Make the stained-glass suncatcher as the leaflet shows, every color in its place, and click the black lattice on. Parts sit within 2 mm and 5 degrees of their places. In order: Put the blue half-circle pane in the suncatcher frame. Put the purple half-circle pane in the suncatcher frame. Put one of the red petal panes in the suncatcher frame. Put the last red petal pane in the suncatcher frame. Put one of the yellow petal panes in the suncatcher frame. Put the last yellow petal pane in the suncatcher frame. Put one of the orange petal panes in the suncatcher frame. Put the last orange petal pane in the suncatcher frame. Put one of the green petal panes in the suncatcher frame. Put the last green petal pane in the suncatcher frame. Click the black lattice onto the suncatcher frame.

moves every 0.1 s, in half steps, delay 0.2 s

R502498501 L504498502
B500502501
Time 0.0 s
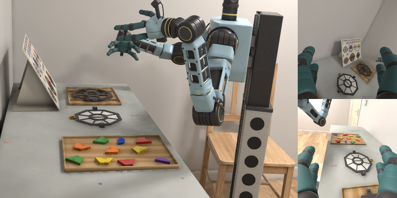C516 R473587726508516402401489490112t519434631i519566631m481566631r481434631e544594785 L487540592419507558553466578112t519566631i519434631m481434631r481566631e556605581

B500508505
R503500499 B499517510
L501502494 B498527515
B497535519
B497543523
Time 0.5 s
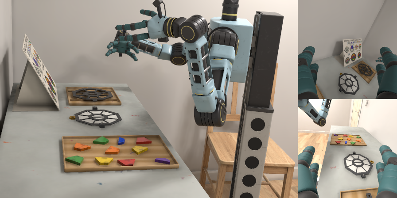C516 R472587718511515402401489488112t519434631i519566631m481566631r481434631e541594777 L489539585417507556551466579112t519566631i519434631m481434631r481566631e558605574

B497549527
B496556531
B495560534
B494565536
B494567538
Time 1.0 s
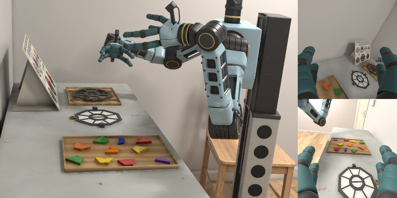C516 R467587680520516403403489478112t519434631i519566631m481566631r481434631e531594746 L498540548412507547542466584112t519566631i519434631m481434631r481566631e568605545

B494569538
B495569539
B495569538
B495567537
B495563535
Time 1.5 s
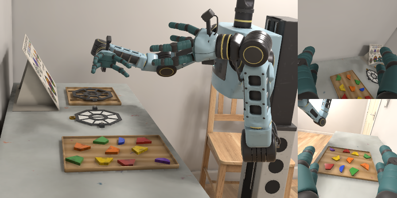C516 R468587632532516407407489466112t519434631i519566631m481566631r481434631e523594710 L514540505407507536532466588112t519566631i519434631m481434631r481566631e582605515

B495559533
B495553530
B496547526
B497540522
B498532518
